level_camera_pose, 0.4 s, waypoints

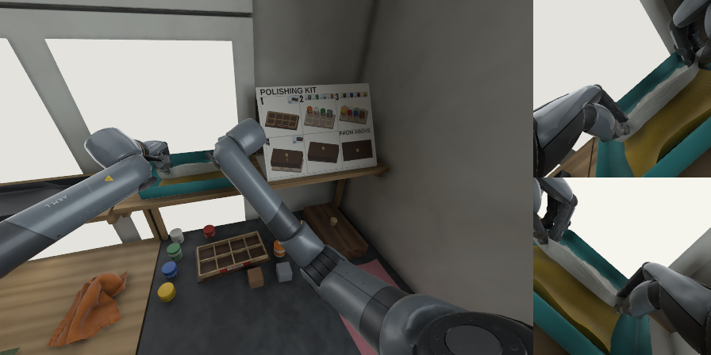R -131 311 592, -16 93 33, -39 -37 84, 0, tips 15 38 125, 24 51 125, 6 55 126, -13 48 121. L -310 309 545, -4 93 37, 9 37 -92, 0, tips 16 -40 124, 24 -52 125, 6 -52 125, -13 -47 121. Base. Head -25 32. Camera 721, 0 53 85, 100 0 0
R467578398484593533461463584000t500500500i500500500m500500500r500500500 L422577386496593537509537408000t500500500i500500500m500500500r500500500 B500500500 E500500

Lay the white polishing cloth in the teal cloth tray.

R468580396488596525460472587000t505532486i498483492m500489495 L423579384497596528509528404000t505472487i498519492m500509495
